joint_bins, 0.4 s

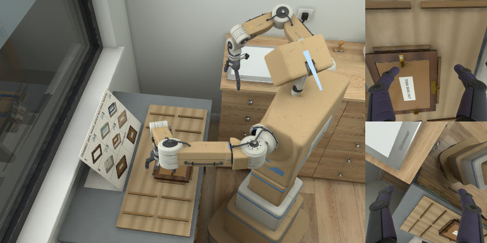R joints 116 22 -123 92 -66 22 7, 431 -232 205, 0 0 -100, -87 49 0, 126, tips 0 -74 146, 0 74 147. L joints 89 41 -112 84 -65 -2 -16, 431 359 65, 6 3 -100, 86 51 6, 114, tips 0 66 146, 0 -64 147. Torso joints 554. Base. Camera -255 993 1531, 41 -49 -77, -78 -62 -3

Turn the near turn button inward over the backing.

128 128 128 128 128 128 128 255 128 128 128 128 128 128 130 109 129 145 123 122 163 232 128 128 128 128 128 128 127 128 128 128
